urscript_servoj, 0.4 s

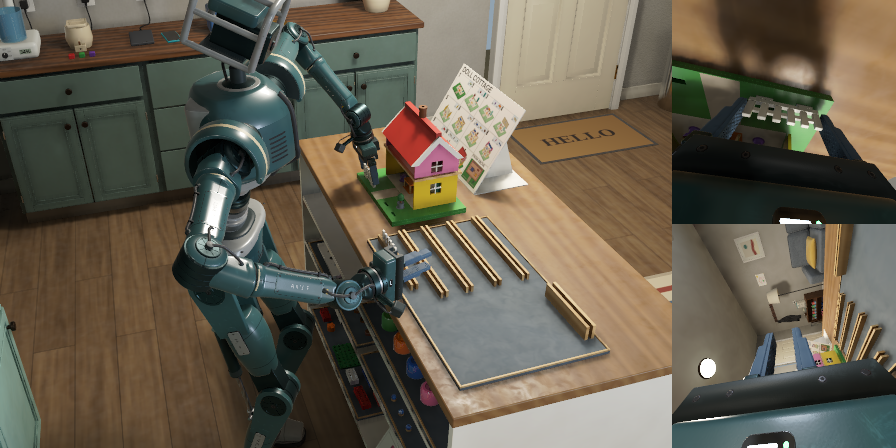R joints 38 84 -67 109 42 29 -61, 489 -287 275, 74 68 -1, -1 0 -100, 24. L joints 43 97 -87 114 -117 42 -123, 279 492 50, 16 8 -98, -44 90 0, 99. Torso joints 470. Base. Camera 531 -1614 1213, -14 83 -54, 99 16 -2
servoj([0.6660, 1.4615, -1.1710, 1.9041, 0.7379, 0.4981, -1.0573]) # right
rq_move(200) # right
servoj([0.7469, 1.7010, -1.5229, 1.9837, -2.0417, 0.7258, -2.1443]) # left
rq_move(26) # left
set_torso([0.470])
set_base([0.000, 0.000, 0.0000])

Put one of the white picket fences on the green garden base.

servoj([0.6671, 1.4601, -1.1706, 1.9042, 0.7370, 0.4952, -1.0567]) # right
servoj([0.7366, 1.6807, -1.5328, 1.9641, -2.0592, 0.7099, -2.1300]) # left
rq_move(49) # left
